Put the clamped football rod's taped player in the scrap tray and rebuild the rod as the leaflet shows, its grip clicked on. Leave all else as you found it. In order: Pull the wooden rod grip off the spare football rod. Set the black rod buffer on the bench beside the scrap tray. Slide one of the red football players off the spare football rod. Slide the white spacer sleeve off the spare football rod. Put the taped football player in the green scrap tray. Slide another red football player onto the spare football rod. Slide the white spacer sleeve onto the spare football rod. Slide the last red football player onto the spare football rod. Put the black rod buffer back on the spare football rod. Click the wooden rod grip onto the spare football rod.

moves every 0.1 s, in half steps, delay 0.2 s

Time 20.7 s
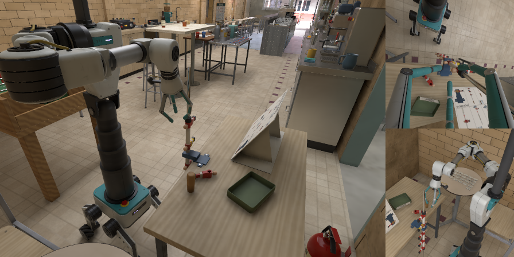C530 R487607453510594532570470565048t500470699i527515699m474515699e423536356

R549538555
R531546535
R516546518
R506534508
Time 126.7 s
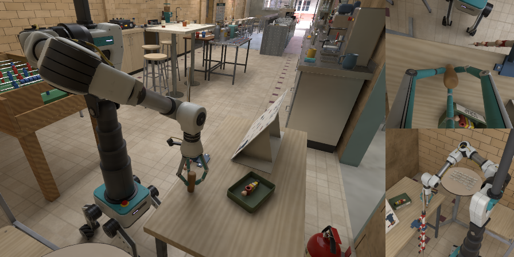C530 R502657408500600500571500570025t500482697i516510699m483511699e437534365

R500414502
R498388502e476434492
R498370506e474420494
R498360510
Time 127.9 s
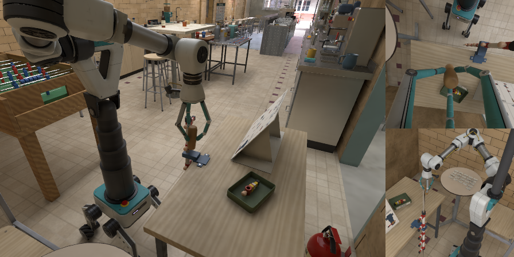C530 R502606414501600500571499570025t500482697i516510699m483511699e428506366

R495360542e488438528
R495360542500500502500e488440530
R495358542e489440534
R495358544e489442536
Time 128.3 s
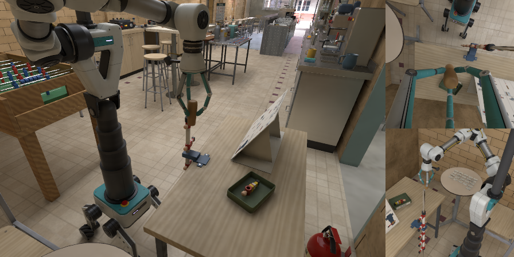C530 R501584420501600500571500570025t500482697i516510699m482510699e426495370

R497358546e491444540
R495362552e495446542
R495372566e501448550
R493384584t500530489i459476478m543476477e509448558
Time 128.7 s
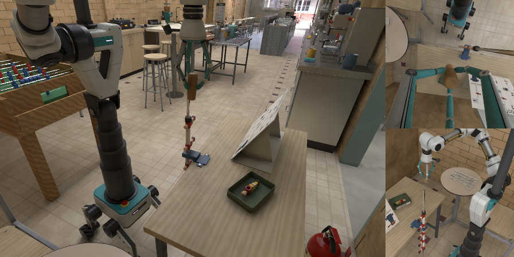C530 R501562426500600500571500570025t500482697i516510699m482510699e424485375

R490406606e517452566
R490428622e523458572
R488454632e529466574
R488478630e531474573
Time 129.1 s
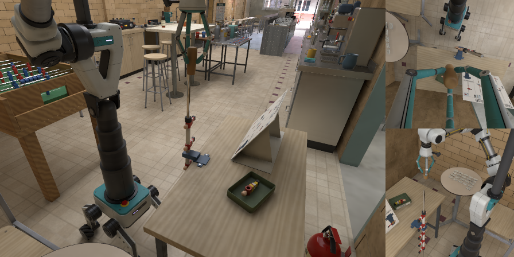C530 R500545439500600500571500570025t500482697i516510699m483511699e425477384

R490498616e529482562
R490512596
R493522566
R495528542
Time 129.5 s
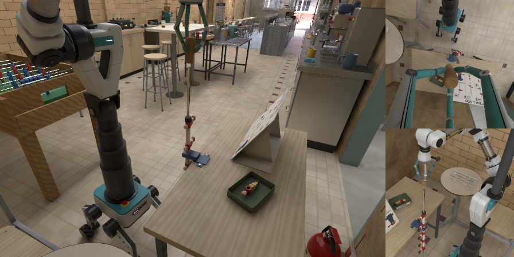C530 R498541458500600499571501570025t500482697i516510699m483511699e430472396

R498522522
hold
hold
Rt500529489i458477477
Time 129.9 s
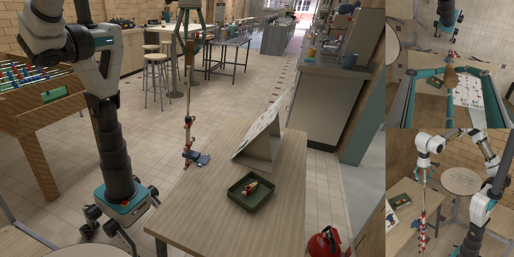C530 R498545465500600500571500570025t500482697i516510699m483511699e433472400

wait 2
R500500504
R500502506
R500506506
R500510506
R500514504
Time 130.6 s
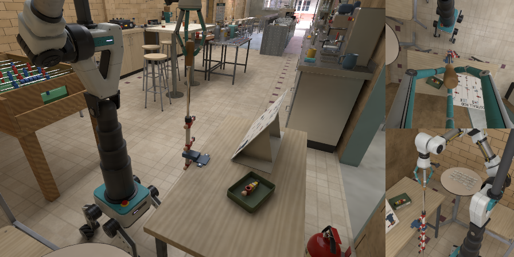C530 R498546465500600500571500570025t500482697i516510699m483511699e433472400

R500514504
R500514504
R500514504
R498510504t500529490m544475476
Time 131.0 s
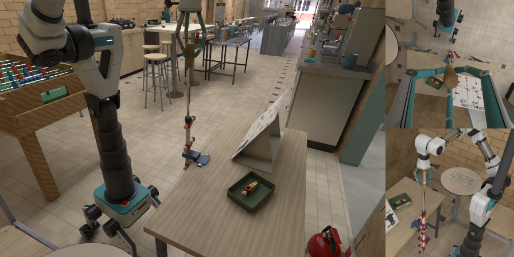C530 R498548465500600500571500570025t500482697i516510699m483511699e434473400

R500506504
R500502504
hold
hold
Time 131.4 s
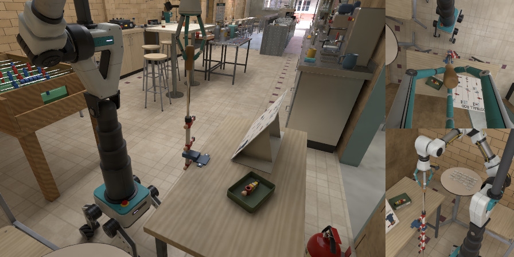C530 R498550465500600500571500570025t500482698i516510699m483510699e434473400

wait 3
R500498506
hold
hold
R498514504e500500498
R498530502
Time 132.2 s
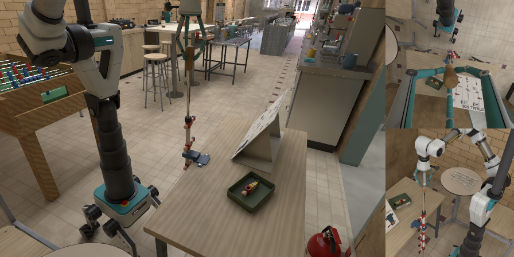C530 R498550465500600500571500570025t500482698i516510699m483510699e434473400

R498540502
R498540502
R498532502
R498526502
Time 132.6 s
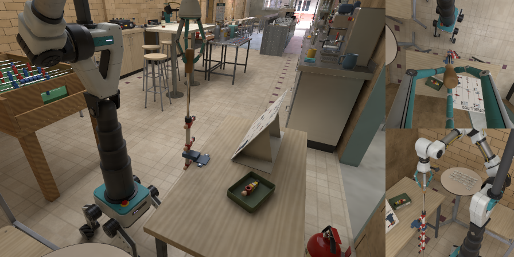C530 R498553465500600500571500570025t500482698i516510699m483510699e435474400

R498522504
R500522504i458478478m544477477
R500522504
hold
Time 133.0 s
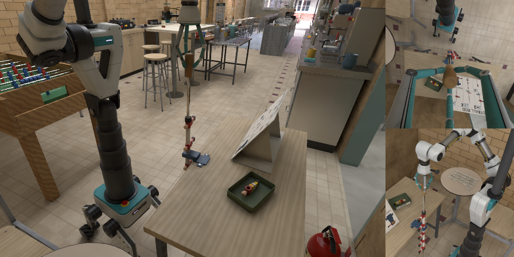C530 R497557465500600500571500570025t500481698i516509698m483510698e435475399

Rt500532487i460477479m541476479
hold
hold
R500512504
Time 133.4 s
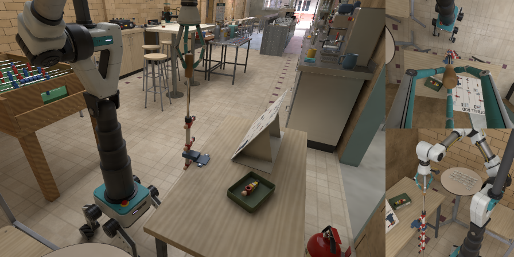C530 R497557465501600500571499570025t500481698i516509698m483510698e436475398

R500504504
R500496504
R500492504
R500492504
hold
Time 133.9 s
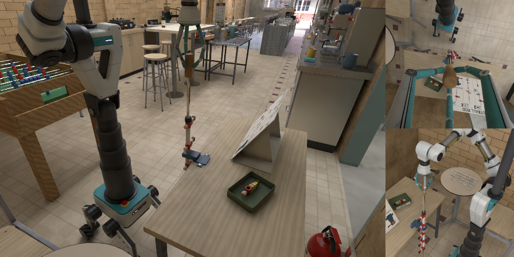C530 R497557465500600500571500570025t500482698i516509698m483510698e436475399

hold
hold
R500496504t500517495i479488492m522487492
R500498504t500500499i499500500m500500501e496496502
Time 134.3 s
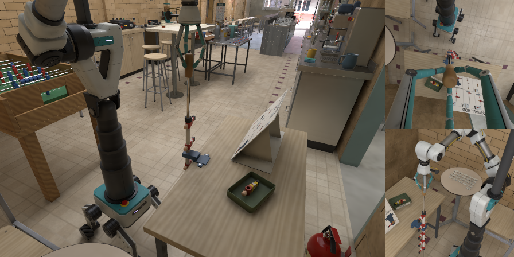C530 R497557465500600500571500570025t500481698i516509698m483510698e436475398

Rt500499500i501500500m499500500
Rt500499500i501501500m499501500
Rt500499500i501501500m499501500
R500498504t500499500i502501500m498501500
R498480504t500491500i509505500m493505500
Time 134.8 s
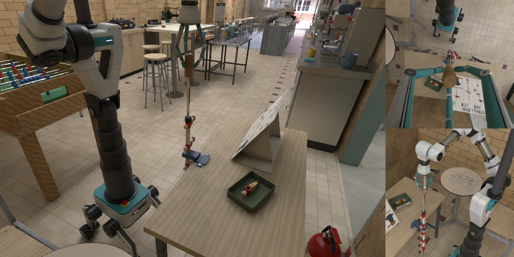C530 R497557465500600500571500570030t500478698i518510699m480510699e435475399

R498458504t500488500i509505500m492505500
R498434504t500492501m494504500
R498420502i503502500e484480510
R498412498e482476512
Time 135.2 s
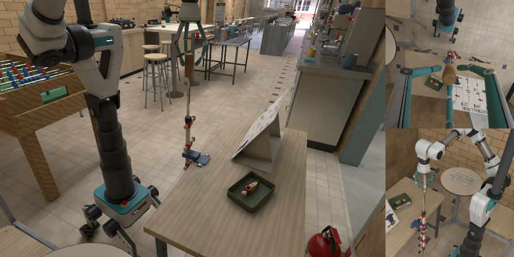C530 R498553465500600500571500570049t500468699i526515699m473515699e435474399

R496412492
R488420472
R483432450
R475442422e455494451
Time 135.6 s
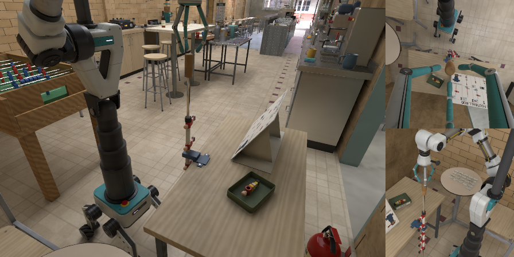C530 R497540464500600500571500570052t500468699i528516699m472516699e432471401

R472450400e445500439
R468454391e441504435
R468460395e445508437
R473468414e455508449
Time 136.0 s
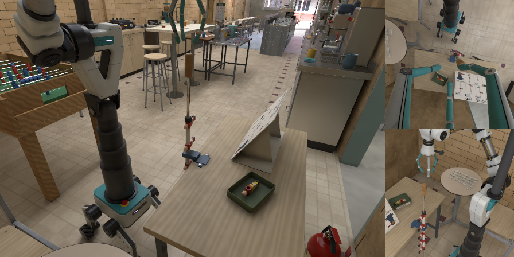C530 R494531452500600500571500570052t500468699i528516699m472516699e425469394

R481476438
R489484466
hold
hold
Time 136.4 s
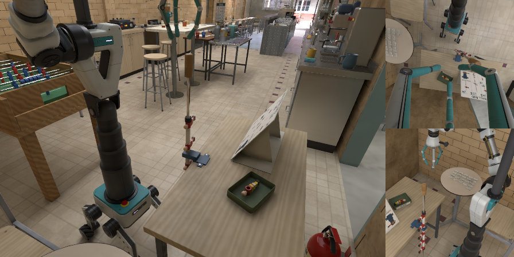C530 R490526438500600501571499570052t500468699i528516699m472516699e417470386

R500498502
hold
hold
hold
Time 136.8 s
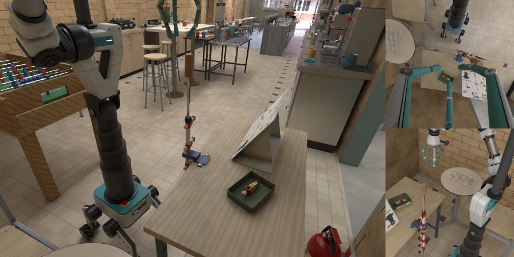C530 R489526436500600500571500570052t500468699i528516699m472516699e416470385

hold
hold
hold
hold
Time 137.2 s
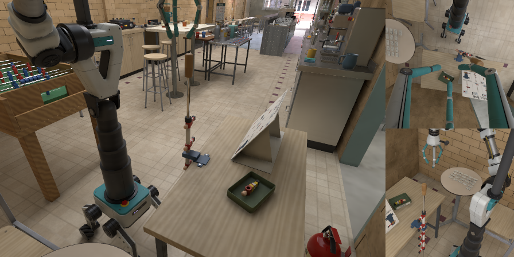C530 R489526436500600500571500570052t500468699i528516699m472516699e416470385

hold
hold
hold
hold
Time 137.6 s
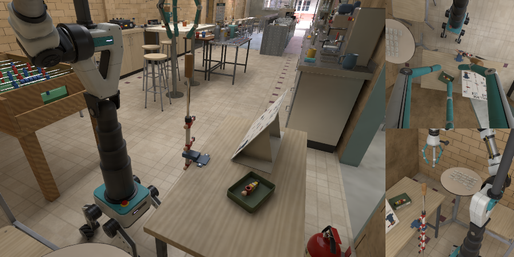C530 R489526436500600500571500570052t500468699i528516699m472516699e416470385

done
